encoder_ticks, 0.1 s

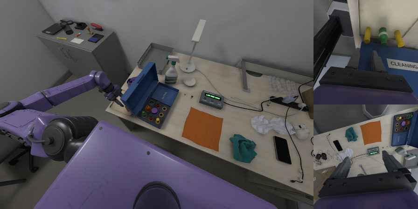R joints 156 41 60 80 66 156 149, 428 -264 629, 0 0 -100, 0 100 0, 94. L joints 115 108 43 116 80 83 67, 325 374 129, -3 -50 -86, 100 -5 0, 35. Torso joints 799. Base. Head 25 62. Camera 108 27 746, 43 20 -88, 42 -91 0
3822,2519,2735,2958,2802,3826,3740,94,3360,3278,2535,3371,2960,2993,2809,35,799,0,0,2048,2331,2753

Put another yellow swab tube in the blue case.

3822,2519,2735,2958,2802,3826,3740,94,3389,3217,2401,3323,3021,2854,2825,35,799,0,0,2048,2331,2753
